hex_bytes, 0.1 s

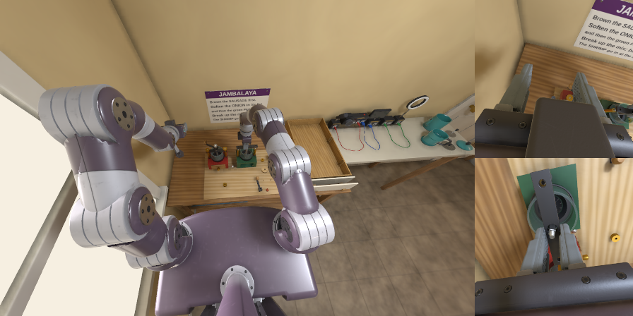R 49 782 568, 0 100 -1, 8 -1 -100, 20. L -272 542 499, -13 57 81, 99 0 15, 60. Base. Camera 1838, 0 85 52, 100 0 0

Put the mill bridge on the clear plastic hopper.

800800800800800800ECA8008008008008008005C8800800800
